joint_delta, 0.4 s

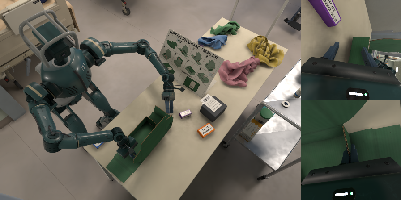R joints 102 25 -116 84 -105 57 70, 617 -125 19, 49 -2 -87, -4 -100 -1, 2. L joints 71 55 -75 81 118 -37 19, 626 221 59, 54 -67 -51, -3 -62 79, 70. Torso joints 314. Base. Camera 909 -384 1248, -31 43 -85, 81 58 0

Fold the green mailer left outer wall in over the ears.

R486497488505468481530498 L534463441534435560599500 B500500500
